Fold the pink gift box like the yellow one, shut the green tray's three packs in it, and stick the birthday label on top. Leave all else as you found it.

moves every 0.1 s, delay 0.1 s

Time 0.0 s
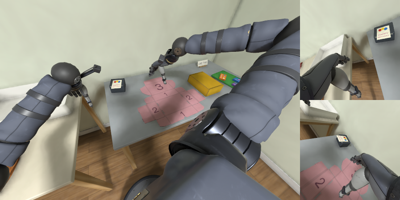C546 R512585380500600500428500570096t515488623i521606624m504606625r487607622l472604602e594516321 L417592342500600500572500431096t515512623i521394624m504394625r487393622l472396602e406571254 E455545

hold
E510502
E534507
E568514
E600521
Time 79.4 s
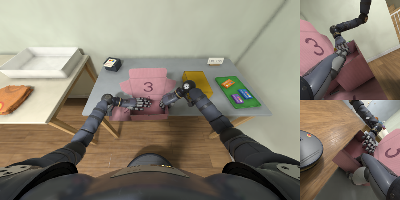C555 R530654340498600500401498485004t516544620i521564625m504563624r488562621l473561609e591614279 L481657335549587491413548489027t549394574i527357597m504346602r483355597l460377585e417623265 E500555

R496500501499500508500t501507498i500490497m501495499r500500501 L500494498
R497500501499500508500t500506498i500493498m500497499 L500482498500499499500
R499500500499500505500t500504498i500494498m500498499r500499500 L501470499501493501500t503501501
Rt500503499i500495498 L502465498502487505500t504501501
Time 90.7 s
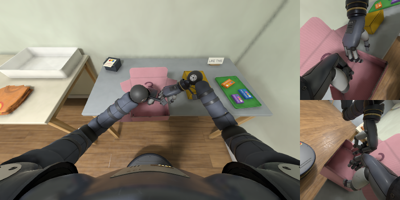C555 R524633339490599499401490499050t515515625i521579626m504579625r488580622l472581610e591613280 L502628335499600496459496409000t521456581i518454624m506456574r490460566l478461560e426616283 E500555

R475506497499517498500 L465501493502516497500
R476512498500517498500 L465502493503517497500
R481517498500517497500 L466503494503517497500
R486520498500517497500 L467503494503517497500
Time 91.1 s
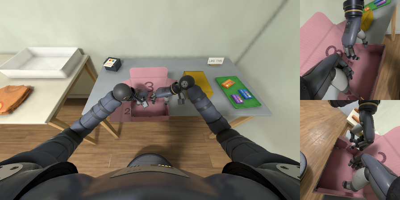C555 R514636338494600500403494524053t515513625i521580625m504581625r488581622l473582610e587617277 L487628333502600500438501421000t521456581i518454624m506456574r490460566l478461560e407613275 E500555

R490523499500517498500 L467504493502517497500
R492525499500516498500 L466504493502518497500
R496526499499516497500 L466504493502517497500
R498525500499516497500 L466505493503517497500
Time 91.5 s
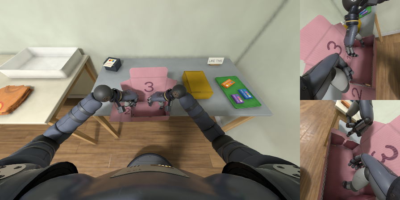C555 R510646337498600500412498547053t515513625i521580625m504581625r488581622l473582610e582622270 L473630330506600502420506440000t521456581i518454624m506456574r490460566l478461560e390605265 E500555

R499520500500510498500 L466506494503517497500
R500515500 L467506494502517497500
R500512500 L473505494502514497500
R500511500 L481504496502510498500
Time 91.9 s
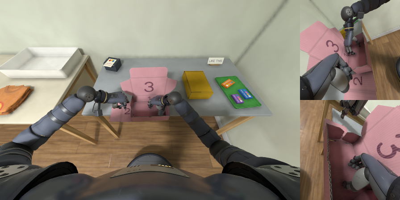C555 R509654338500600500418500558052t515513625i521579625m504580625r488581622l473582610e581624267 L459632327511599504409512461000t521456581i518454624m506456574r490460566l478461560e380596258 E500555

R501512499t500501500 L490503498501506499500
Ri500502500
L500501502
Rt500502500 L501501502499500500500
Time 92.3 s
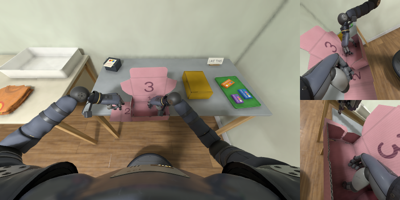C555 R509654338500600501418500558053t515512624i521579625m504580625r488581622l473582610e580624268 L455633327513599505406514468000t521456581i518454624m506456574r490460566l478461560e378595257 E500555

Rt500503500i500503500
Li500498501
Rm501501501 Lt500500508i499490503m500500504r500500501
Ri500504501 Lt498508528i499472505m500497520r500502513l501502505
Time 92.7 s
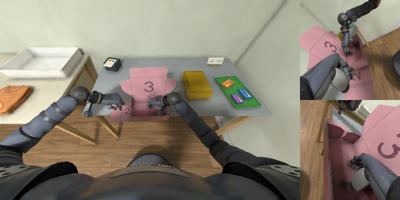C555 R509654338500600500418500558053t515512624i521579625m504580625r488581622l473582610e580624268 L455633327513599505406514468000t521456581i517452624m506456574r490460566l478461560e378595257 E500555

Rt501504501 Lt496531542i501454502m498477542r499493537l500500526
Lt495549535i503455498m498446545r497456553l497475546
R501512499499500500500 Lt496548516i504471496m499447530r497439542l493441539
R501512499i500504500 Lt499529502i503482496m500463510r499447519l494437517
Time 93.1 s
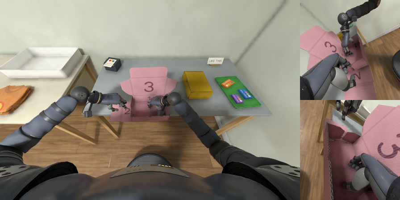C555 R509654338500600501418500558053t515513625i521580626m504580625r488581622l473582610e580624268 L455633327513599505406514468060t516491625i518407628m503423622r489440615l476453598e378595257 E500555

Rt501504500 Lt500513498m500481501r500475502l498460498
Lt500505499r500487498l500483494
Lr500491498l500493497
Rt501505500 L499501501500499500500t500496501i500504501m500504500r500501499l500505503
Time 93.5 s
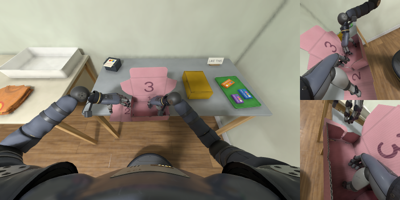C555 R509654338500600500418500558054t515512625i521581625m504580625r488581622l473582610e580624268 L455633327513599505406514468096t515511623i521395625m504394626r488398623l472398604e378595257 E500555

L496503496501497498500t500488501i500512501m500512499r500511500
Rm500501501 L493507491503494495500r500512500l501510505
L489511485505490492500t500488500i501508499m500511500r500511500l500511503
Ri499501500 L487513482507487491500t499489500i501508499m500512500r500511500l500511502
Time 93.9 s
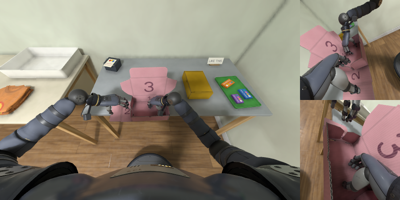C555 R509654338500600500418500558054t515512625i521582625m505580625r488581622l473582610e580624268 L453634324518598509409520463079t516500625i521407626m504405625r488406622l472406608e374592247 E500555

Rt500506499m499501500 L486515481507486490500t499488500i500510500m500512500r500511500l500511501
L486517482507486490500t500488500i500512500m500512500r500511500l500505500
Ri500500501 L486520485507486490500t500489500i500511500m500510500r500506500l500505500
Rt501506500m500501501 L487522488507486490500t501494500i500503500m500502500r500504500l500502500e510511457
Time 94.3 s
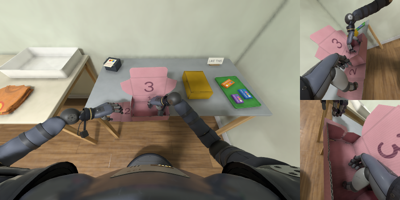C555 R509654338500600500418499558054t514512624i520582625m504581625r488581622l473582610e580624268 L448640316528593524423537448052t515487625i521419626m504419625r488419622l472419609e370584231 E500555

Ri501499500 L487524492507486490500t500500499i500503500m500503500r500503500l500503500
Rt501507500 L487526496507486490500t500498500i500503500r500503500l500502500
L489527502507486490500t501488498i500509499m500506499
Ri500499500 L493526509507487491500t500497500i500502500m500501500
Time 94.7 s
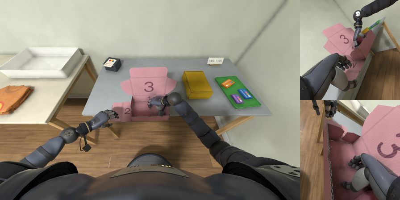C555 R509654338499600501419499558054t515512624i521582625m504581625r488581622l473582610e581624268 L443650313535584541442554439044t515483624i521424626m504423625r488423622l472422609e388602208 E500555

Ri500498500 L496517522506493493500t501489498i500506499m500504499
Rt502507500 L497506531505499495500t499505501i500497500m500499500
Rt502507500 L498491524503503497500
Rm500499501 L501477509502504498500t499508501e486493509
